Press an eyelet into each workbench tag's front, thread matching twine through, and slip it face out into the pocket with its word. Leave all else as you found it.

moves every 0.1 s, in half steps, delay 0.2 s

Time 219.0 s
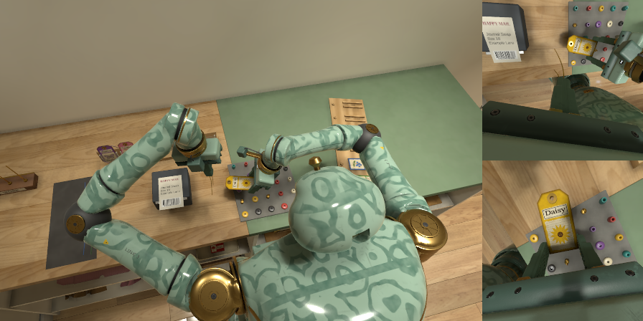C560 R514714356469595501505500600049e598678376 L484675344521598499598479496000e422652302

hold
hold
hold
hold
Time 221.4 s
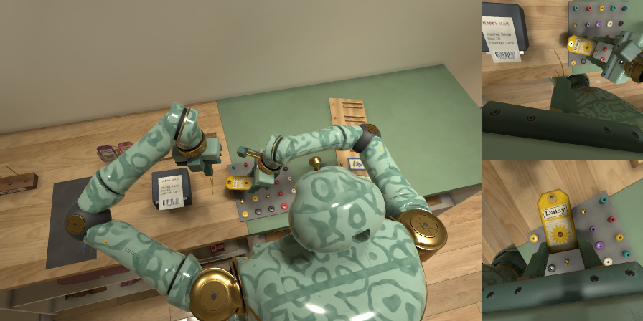C560 R514714356469595501505500600049e598678376 L484675344521598499598479496000e422652302

hold
hold
hold
hold
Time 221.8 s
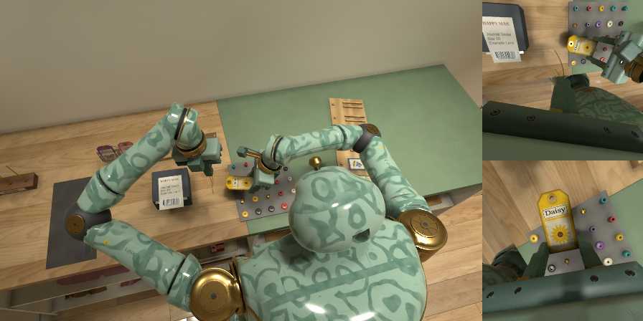C560 R514714356469595501505500600049e598678376 L484675344521598499598479496000e422652302

hold
hold
hold
hold
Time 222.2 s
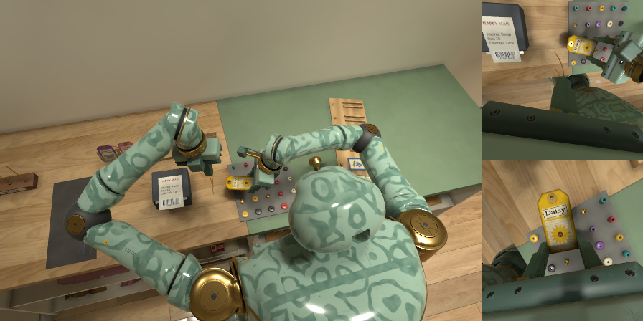C560 R514714356469595501505500600049e598678376 L484675344521598499598479496000e422652302

hold
hold
hold
hold
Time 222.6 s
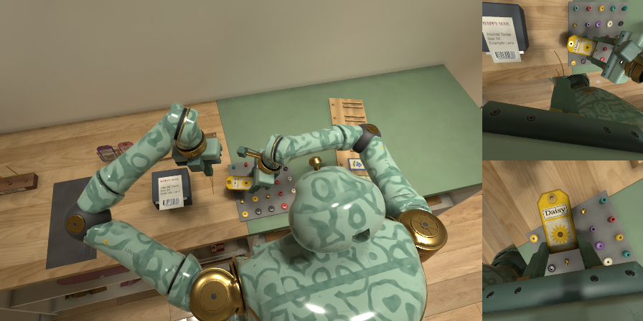C560 R514714356469595501505500600049e598678376 L484675344521598499598479496000e422652302

hold
hold
hold
hold
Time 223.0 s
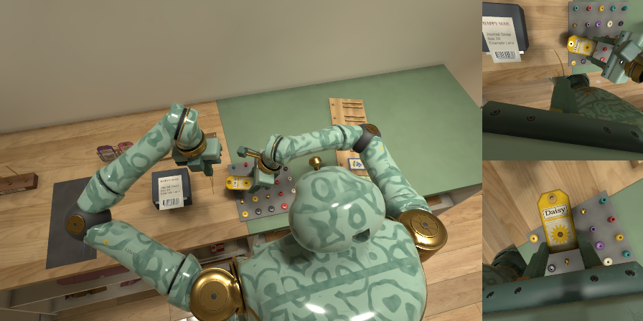C560 R514714356469595501505500600049e598678376 L484675344521598499598479496000e422652302

hold
hold
hold
hold
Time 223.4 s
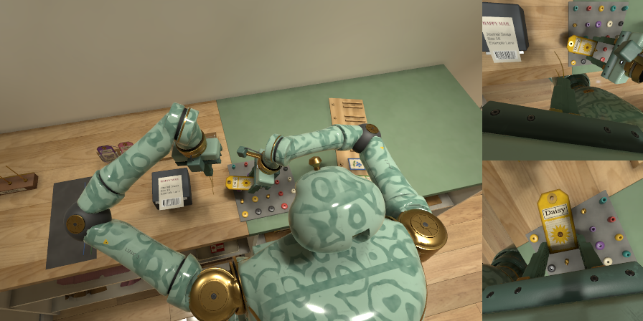C560 R514714356469595501505500600049e598678376 L484675344521598499598479496000e422652302

hold
hold
hold
hold
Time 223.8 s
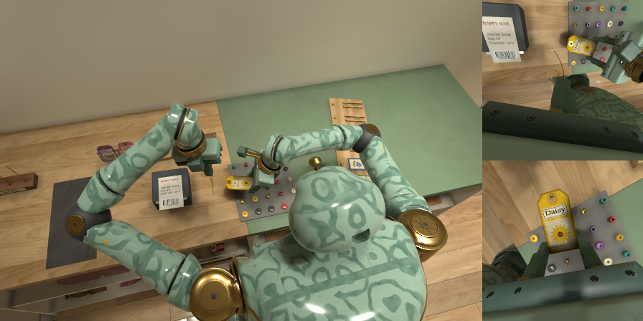C560 R514714356469595501505500600049e598678376 L484675344521598499598479496000e422652302

hold
hold
hold
hold
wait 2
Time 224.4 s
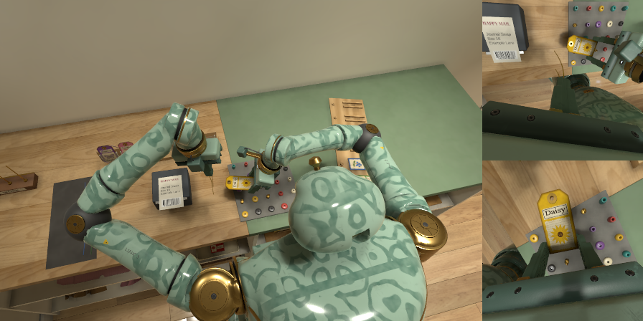C560 R514714356469595501505500600049e598678376 L484675344521598499598479496000e422652302

hold
R482498488
R462498476
R451496470
R451496470
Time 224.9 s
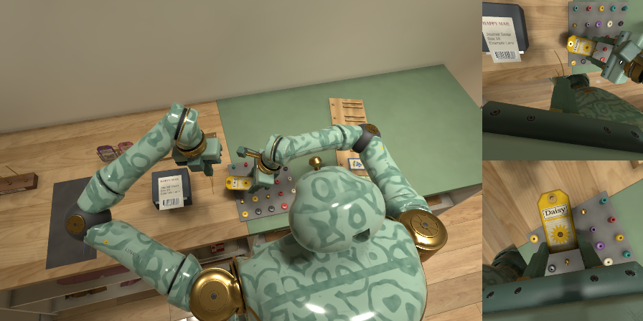C560 R512714354469595501505501600049e594677376 L484675344521598499598479496000e422652302

R465496477
R480496487
hold
R499498498
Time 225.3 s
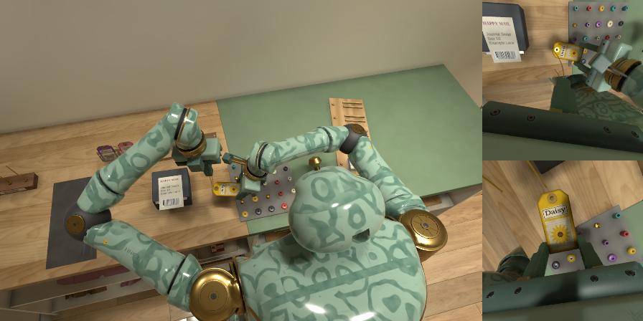C560 R503713349469595501504500600049e585676374 L484675344521598499598479496000e422652302

hold
hold
hold
hold
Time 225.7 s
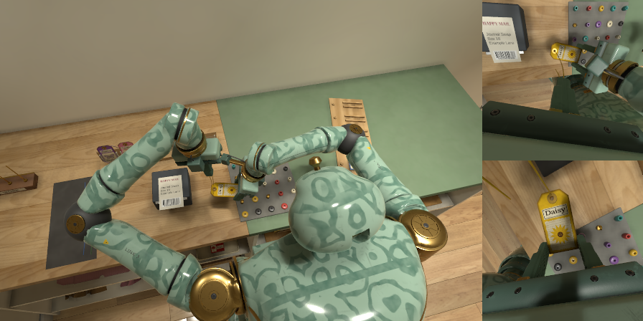C560 R502713349469595501505500600049e585676374 L484675344521598499598479496000e422652302

hold
hold
hold
hold
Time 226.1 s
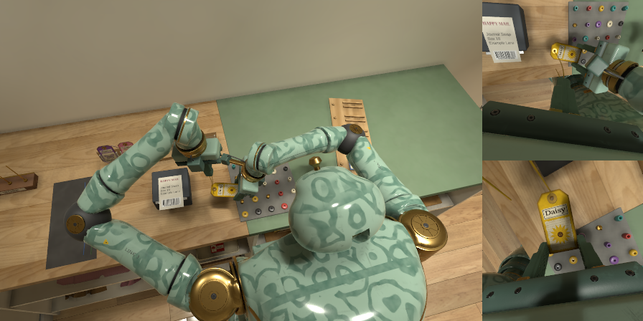C560 R502713349469595501505500600049e585676374 L484675344521598499598479496000e422652302

hold
hold
hold
hold
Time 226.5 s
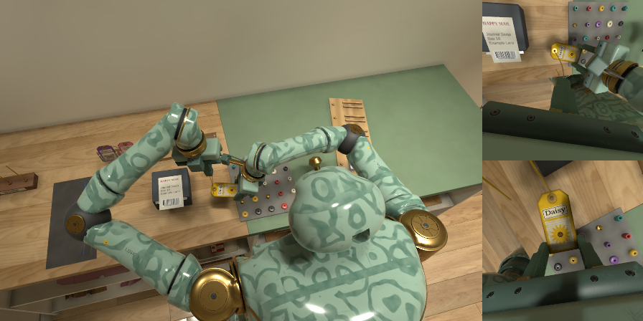C560 R502713349469595501505500600049e585676374 L484675344521598499598479496000e422652302

hold
hold
hold
hold
hold
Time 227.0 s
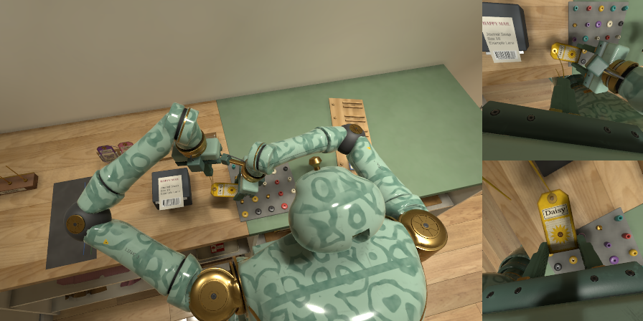C560 R502713349469595501505500600049e585676374 L484675344521598499598479496000e422652302

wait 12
R499496498
R499492498
R500492500
R498492501
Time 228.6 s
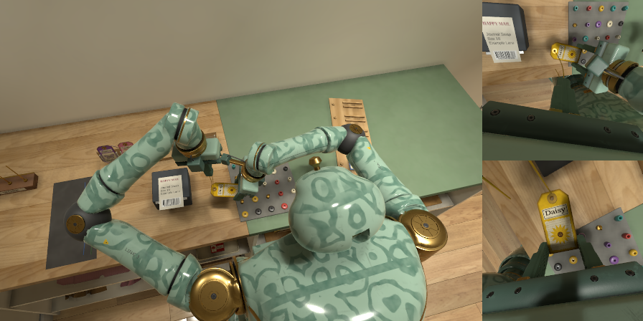C560 R502713349469595501505500600049e585675374 L484675344521598499598479496000e422652302

R499488503
R499484503e497494499
R497480503e496492500
R496476501e496488500
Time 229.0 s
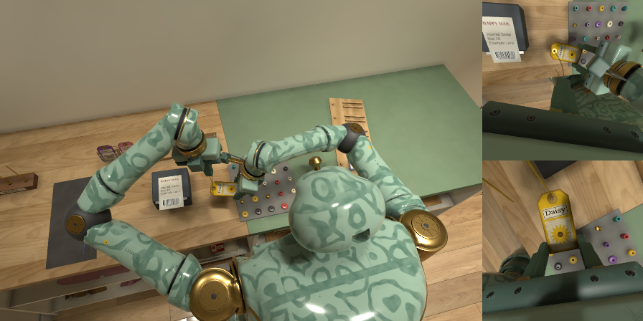C560 R502711349469595501505500600049e585674374 L484675344521598499598479496000e422652302

R497476503
R497478503
R499482503 L501506497501500497500
R499488503 L502518499501500491500
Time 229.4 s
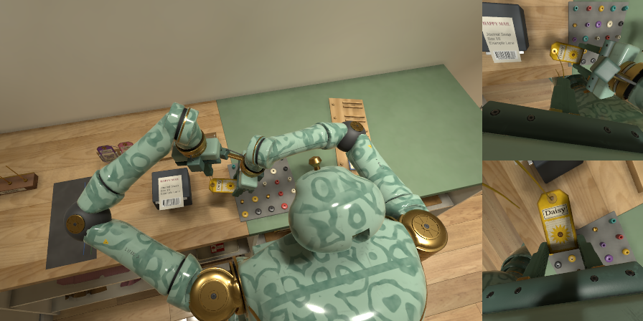C560 R501706350469595501505500600049e584671374 L484675344521598499598479496000e422652302

R498494501 L500532500499500486500
R500498500501500502500 L500544500499500481500
R500504500501500508500 L499554503499500477500
R499510498500500517500 L500560504499500477500
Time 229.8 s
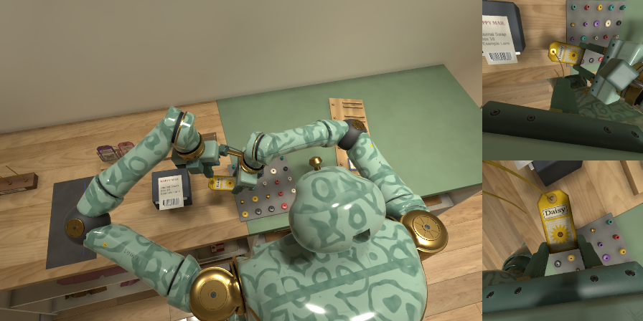C560 R501704350469595501505500600049e584670374 L484680344528596499596472496000e420659299

R497516499500500528500 L500558506500500483500
R497520499502500536500 L500550506501500491500
R497522499502500538500 L500536504
R495518498501500534500 L500524504
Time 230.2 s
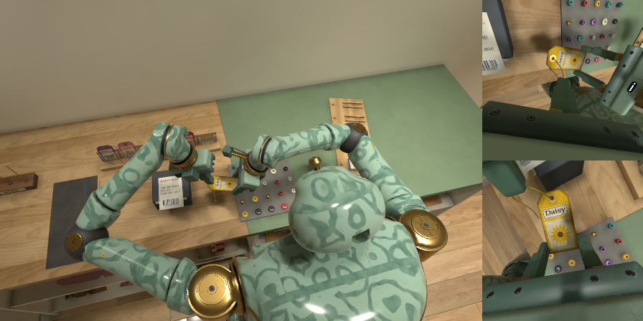C560 R500707351455589502504500600049e591681374 L484693345541591498591459496000e417668294

R495510498500500522500 L501512502500500500500
hold
hold
R502500499
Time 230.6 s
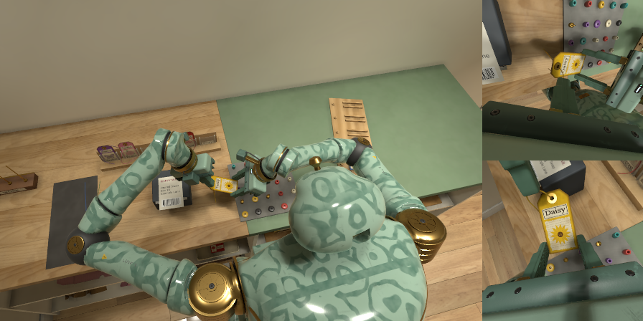C560 R499710350438579502504501600049e597692372 L484697346542591498591458496000e417670293

hold
hold
hold
hold
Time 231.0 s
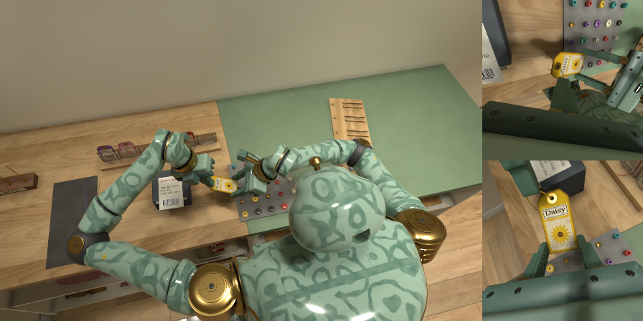C560 R500710351438579502504501600049e597692372 L484697346542591498591458496000e417670293

hold
hold
L499498498500500500526
hold
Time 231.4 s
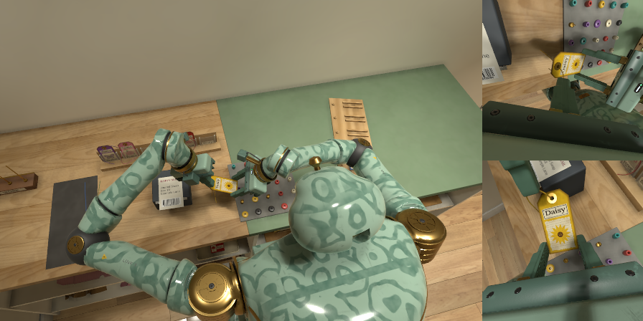C560 R500710351439579502504501600049e597692372 L484697346542591498591458496000e417670293

hold
hold
hold
hold
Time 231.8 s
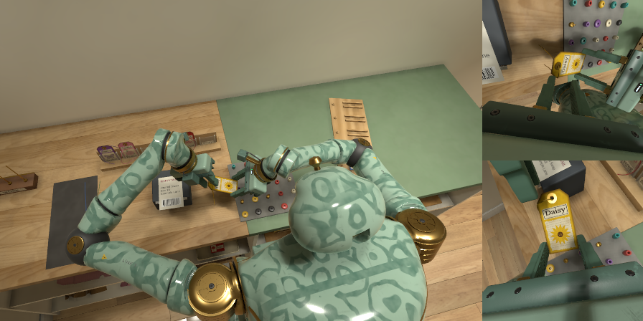C560 R500710351439579502504501600049e597692372 L484697346542591498591458496026e417669293

R499500498501500502500 L497490499
R499502498502500506500 L487472501499500498500
R497502499502500510500 L481468507500500489497
R496502500501500514500 L483484517501500476500
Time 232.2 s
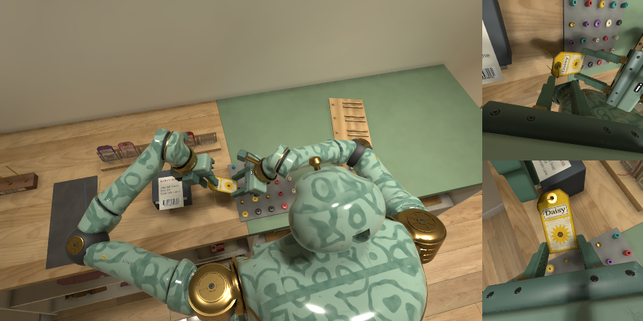C560 R499710350438578502504500600049e597693372 L483696346542591498591458496026e417668293

R494500500500500517500e517542483 L488502524498500464500
R494496500500500522500 L490508528499500460500
R496492500500500522500 L491506527499500460500
R496490500501500519500 L491506525499498460500
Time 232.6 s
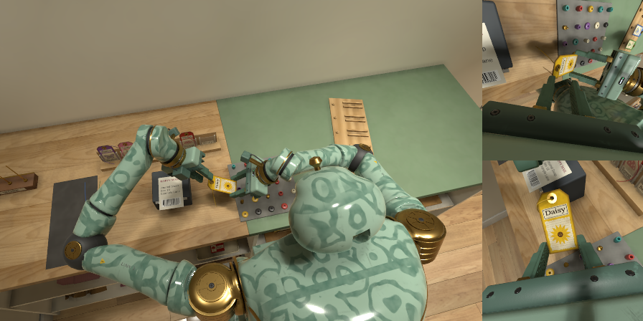C560 R498710351430571503504500600049e601701369 L480693350559581497581441496026e416672290

R496486500502500516500 L492502523500498463497
R497484499501500513500 L494496517500500472500
R499486498 L504496511500500483500
R499488498 L517504504
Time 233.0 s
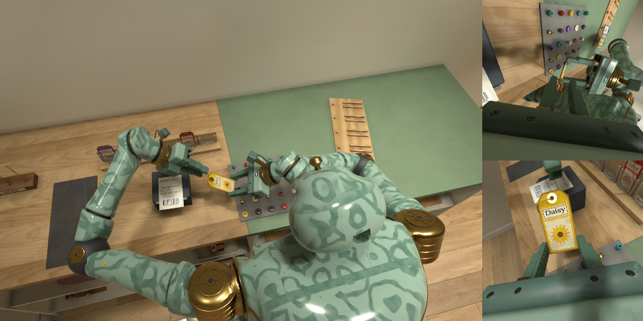C560 R497709351422562503504500600049e603705367 L478694354577564497564423497020e416677288

R499492498501500502500 L527514498
L532518498
L530518499
L523514497
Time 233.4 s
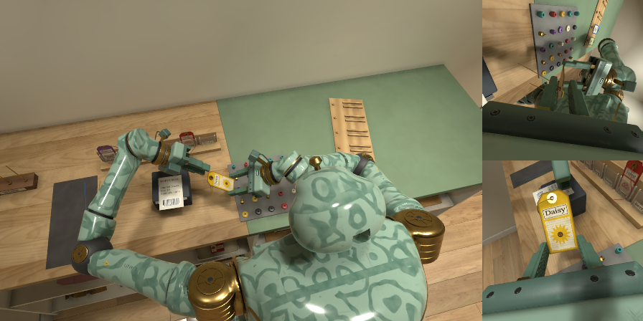C560 R497706351420560503504500600049e603705367 L481695356582557496557418497020e417679289

L514508497
hold
L504500499500500500480
L502500499
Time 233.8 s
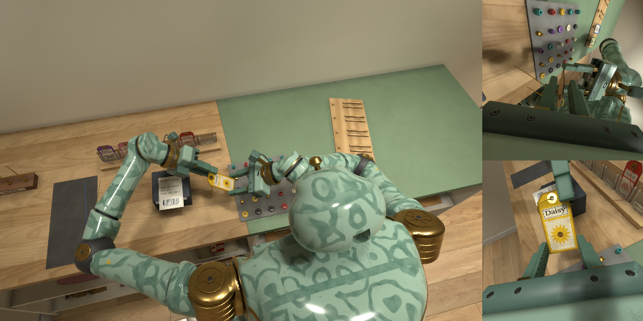C560 R497706351420560503504500600049e604706367 L486698356582558496558418497020e418681290

hold
hold
hold
hold
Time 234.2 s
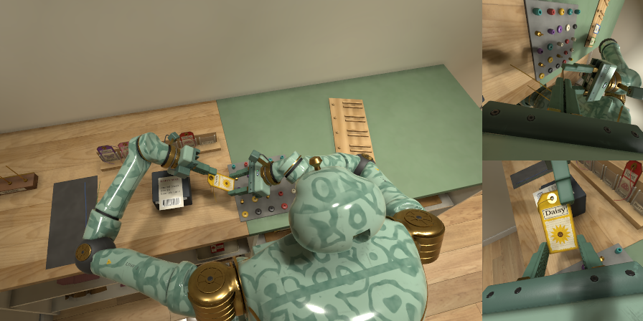C560 R497707351420560504504500600049e604706367 L486698356582557496557418497001e418681290

hold
hold
hold
hold
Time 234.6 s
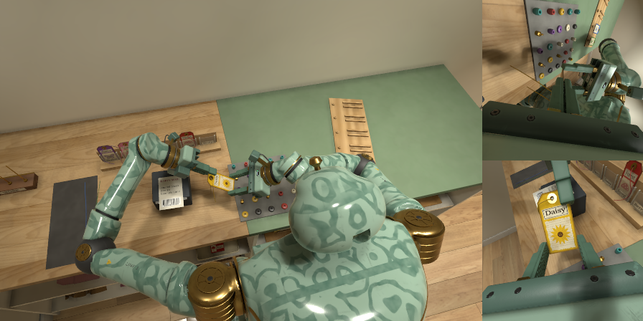C560 R497707351420560504504500600049e604706367 L486698356582557496557418497001e418681290

hold
hold
hold
hold
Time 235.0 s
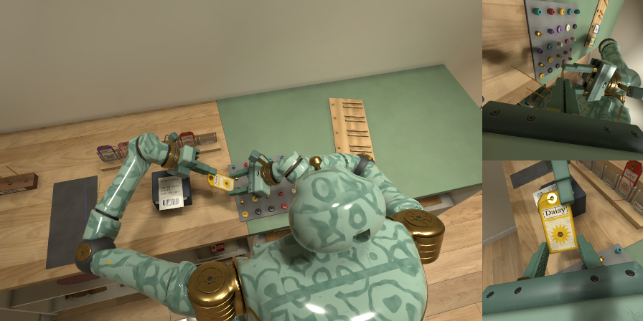C560 R497706351420560504504500600049e604706367 L486698356582557496557418497001e418681290

hold
hold
R502498499500500500519
hold
hold
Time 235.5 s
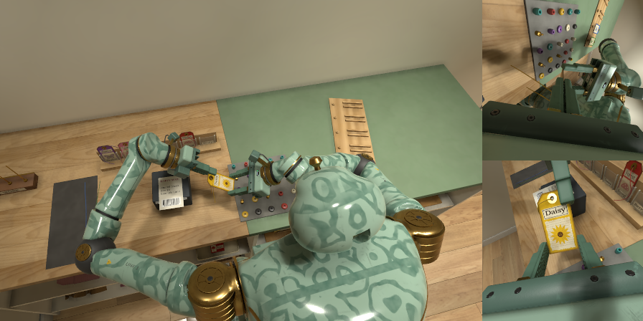C560 R497706351420560504504500600049e604706367 L486698356582557496557418497001e418681290

hold
R504496499
R514490499
R527480498
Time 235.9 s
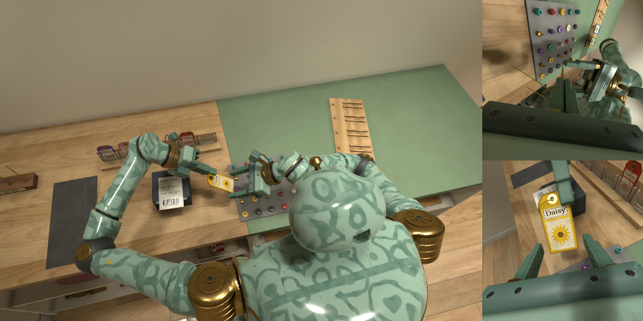C560 R497706351420560504504500600068e604706367 L486698356582557496557418497001e418681290

R536472498
R541478501505494496500 L496492501503504503500
R543492506515482490500 L490478506505512507500
R556508516527466483500 L481460516510520513500
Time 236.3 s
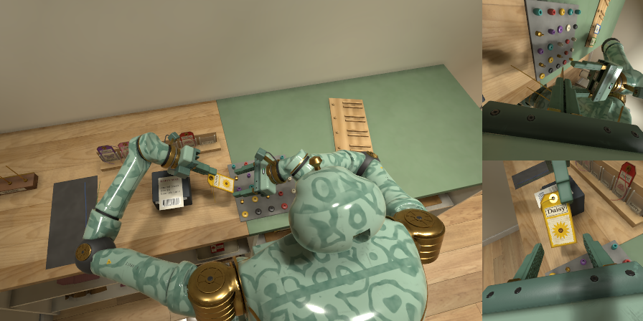C560 R503702350420560504504499600068e609702369 L486698356582558496558418497001e418681291

R572516525540452475500 L471444525516530519500
R585520529547444472497e562458510 L464436528520536524500
R590520531550442469500e560462504 L459438532524542527500
R591522533550440469500 L454452536525544531500
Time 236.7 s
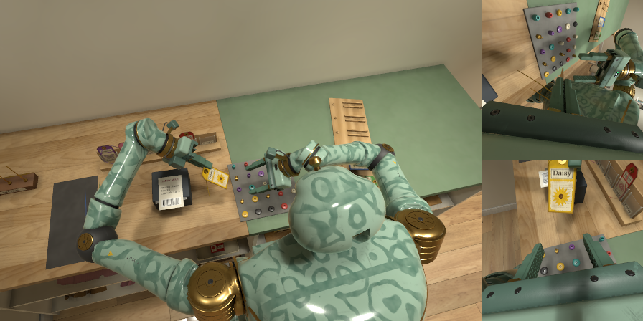C560 R514703354427568499482482597068e618695371 L482691359575565490563424483001e419676298

R592520532548436470500 L453468538525546531500
R592522532544434470500 L451484539523546532500
R593520534537430470500 L452496541525544531500
R593520534531428470500 L450504542526544533500
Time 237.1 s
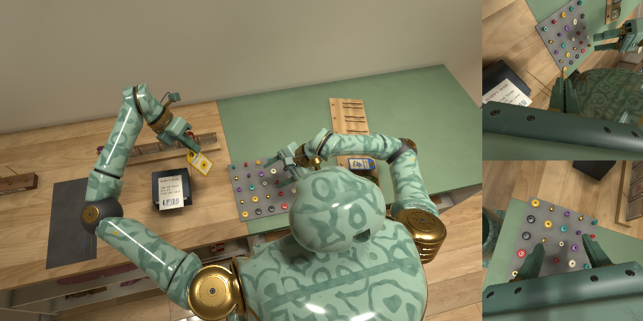C560 R533708360444583498438460568065e630688371 L472681366556581482566443451001e425660309

R592518532527426472500 L450508542526546533500
R592518532525424471497 L450510542526546533500
R593518534522424470500 L448514542525546531500
R593518534520424470500e531494486 L450518542525542529500
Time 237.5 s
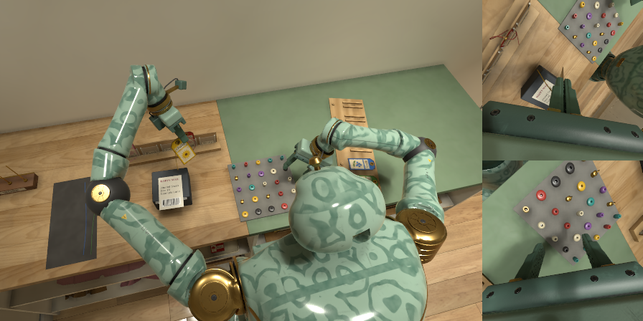C560 R555712368466594496406467510065e643682367 L461681376528595484553471420001e433647316

R595518533517422472500e530498484 L457518539522538528500
R595518533509420473500e527500483 L468514532518530523500
R595518533501420471500 L477510522512522514500
R592516532497420471497 L486506512507514508500
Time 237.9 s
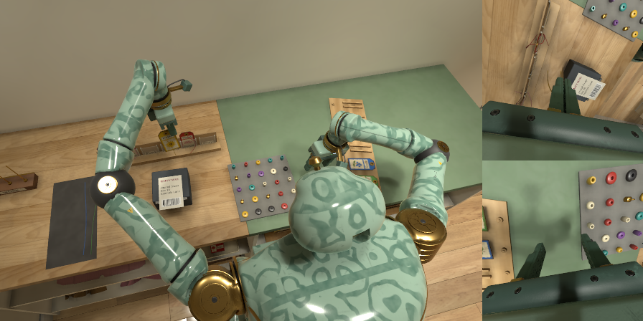C560 R574716375489599496412488455062e649681364 L451685385505600495530494405001e435645318

R592516532493420473500e523480488 L493502505504506505500
R593516534491422471500e526466490
R593514534491424471500e525460488
R578510529492432475500e523470487
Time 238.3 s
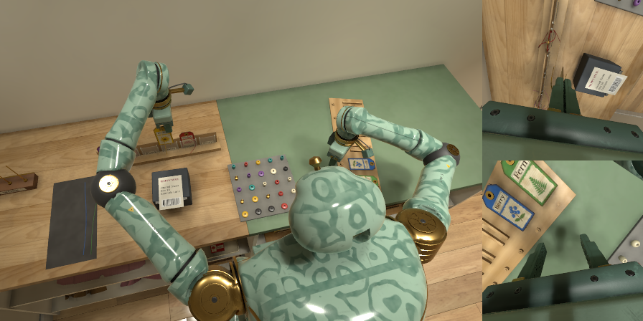C560 R593719381512599493450500413059e655677361 L449686388499600500522500402001e435645318

R558506522495450483500e515482490
R536506514497468488500 L501500497
R516502507
hold
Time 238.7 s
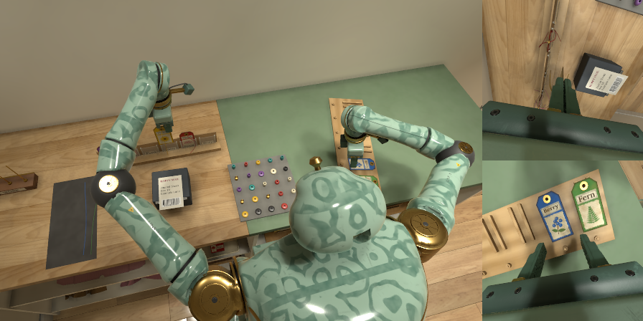C560 R607721386528596497488500401059e658673359 L449686387499600500522500403001e435645318

hold
hold
hold
hold
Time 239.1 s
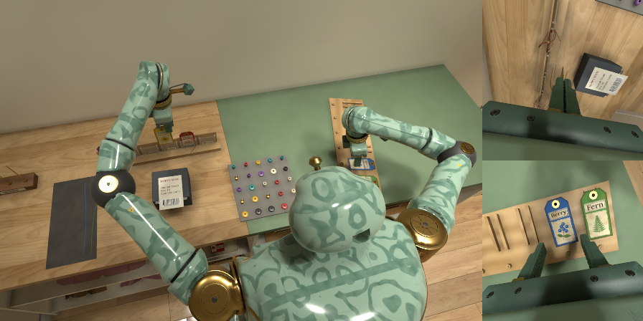C560 R609722387531595498494500400059e658673359 L449686387499600500522500403001e435645318

hold
hold
hold
hold
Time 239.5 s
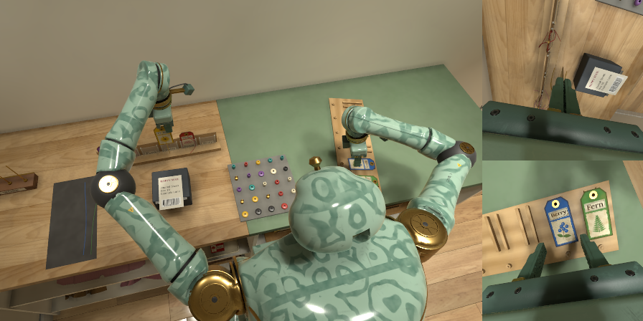C560 R609722387531595498494500400059e658673359 L449686387499600500522500403001e435645318

hold
hold
hold
hold
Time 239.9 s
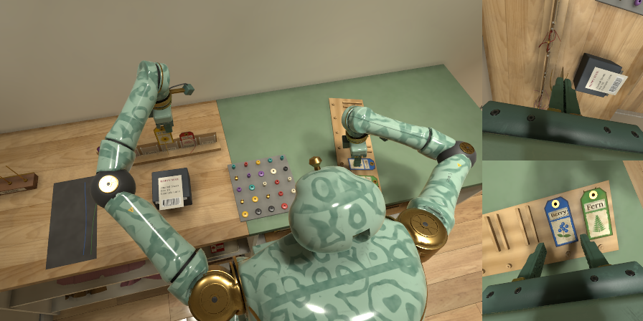C560 R609722387531595498494500400059e658673359 L449686387499600500522500403001e435645318

hold
hold
L495500515501500502500
L493504531501500504500
R502500499 L494506539500500511500
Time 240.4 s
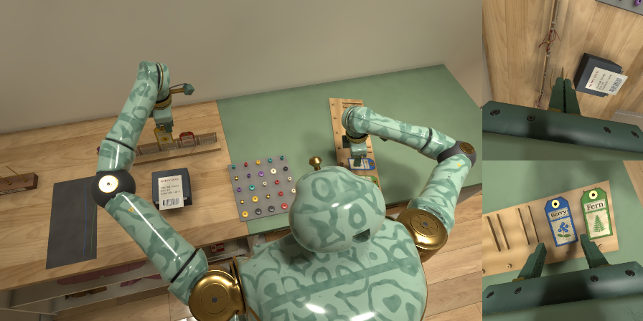C560 R609722387531595498494500400059e658673359 L449686388499600500522500403001e435645318

L496510538500500517500
L501518530500500522500
L507530517501500523500
L509540507499500524500
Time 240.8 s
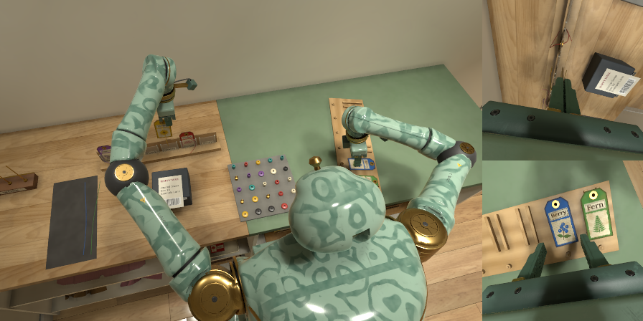C560 R609722387531595498494500400059e658673359 L448688396491600500522502403001e441645324

L510544503498500522500
L509538501498500516500
L506530500499500509500
L501520504500500504500
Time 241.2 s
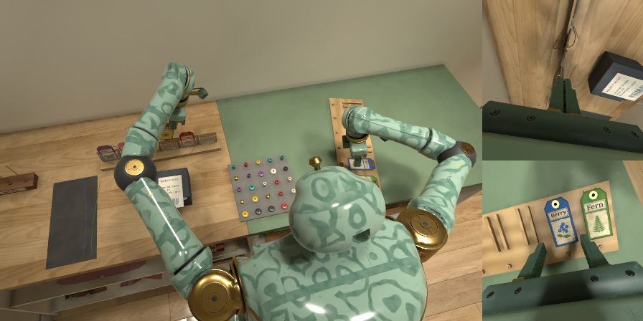C560 R609722387531595498494500400059e658673359 L450696397475597499522505403001e445647327

L499516507
L498518505
L501520502
L504514500502500499500
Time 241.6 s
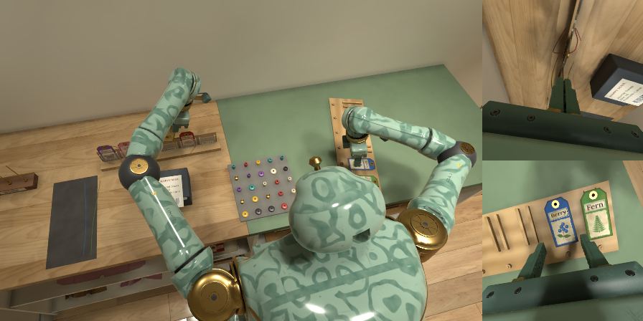C560 R609722387531595498494500400059e658673359 L450702399472596498522505403001e446650329

L507506501502500495500
L500500500503500486500
L491498499504500479500
L488498496506502476500
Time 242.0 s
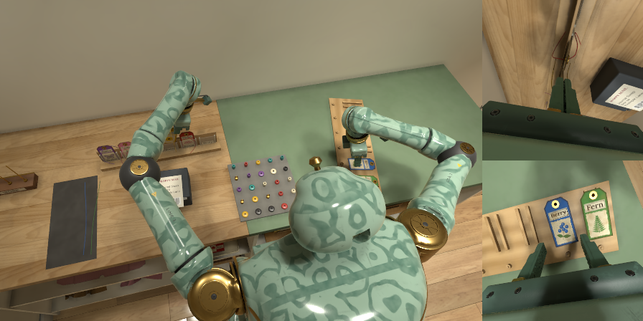C560 R609722387531595498494500400059e658673359 L450704399476597499522505403001e445652329

L488500498504502477500
L488504498501500482500
L489508500500500485500
L493506499
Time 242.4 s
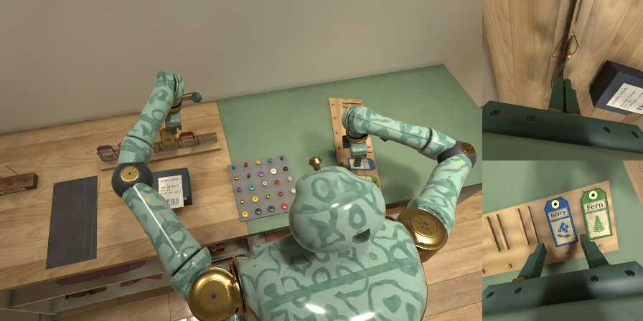C560 R609722387531595498494500400059e658673359 L448704398492600501522503403001e441654326

hold
hold
hold
hold
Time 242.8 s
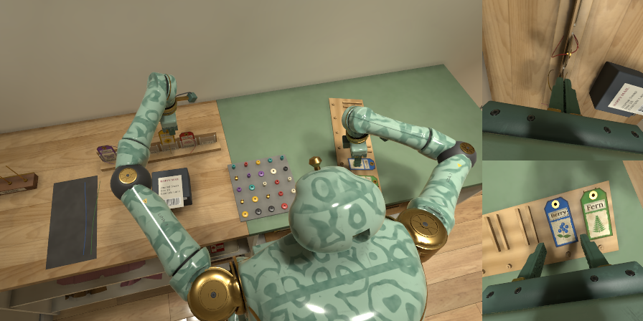C560 R609722387531595498494500400059e658673359 L447705398496600501522502403001e440655326

L497504499499500498500
L496510500499500496500
L496520500498500494500
L497528499500500496500
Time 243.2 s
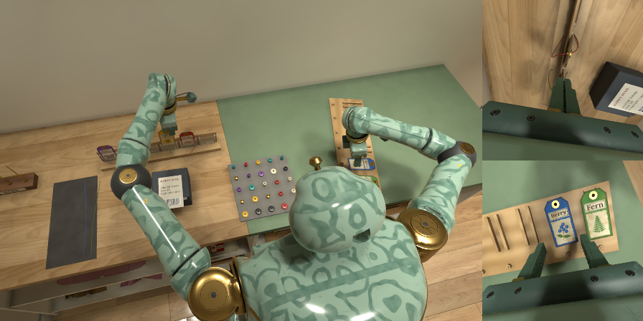C560 R609722387531595498494500400059e658673359 L447706398497600501522501403001e440656326

L497530499501500497500
L499526498
L499520498
L500512500
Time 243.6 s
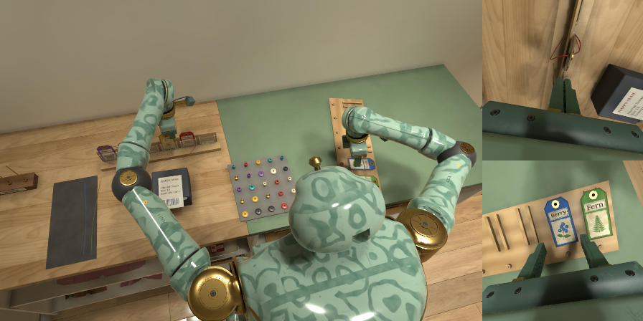C560 R609722387531595498494500400059e658673359 L446711398500600501522501403001e439659326

L499506498
L499504498
hold
hold
